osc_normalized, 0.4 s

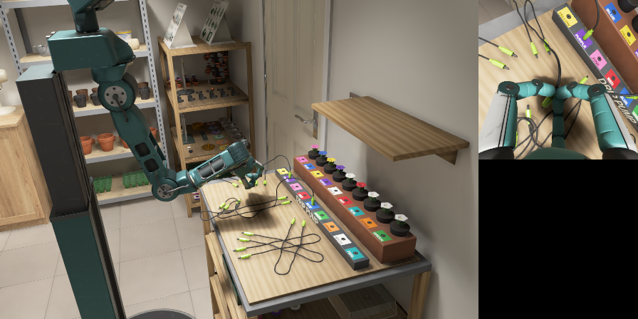R 516 74 98, 54 28 -79, 42 -91 -4, 3, tips 0 -14 137, 3 2 138, -10 6 135. Base. Camera 126 -1185 808, 23 87 -43, 96 -28 -5

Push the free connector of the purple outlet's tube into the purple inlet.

[0.023, -0.005, 0.012, 0.012, -0.015, -0.013, 1.00, 0.000, 0.000, 0.000, 0.000, 0.000, 0.000, 0.000, 0.000, 0.000, 0.000, 0.000, 0.000]
